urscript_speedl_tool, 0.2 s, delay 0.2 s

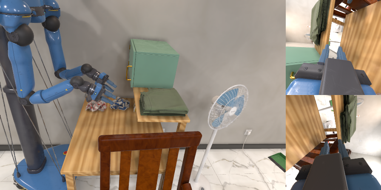R -128 554 938, 88 46 10, 46 -89 5, 31. L -144 556 1091, 86 44 -25, -47 88 -5, 29. Base. Camera 932, 5 47 88, 99 -10 0

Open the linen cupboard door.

speedl(in_tool([-0.001, -0.074, 0.040, 0.00, 0.00, 0.00]), a=5) # right
rq_move(170) # right
speedl(in_tool([-0.013, 0.076, 0.041, 0.00, 0.00, 0.00]), a=5) # left
rq_move(177) # left
set_base([0.000, 0.000, 0.00])
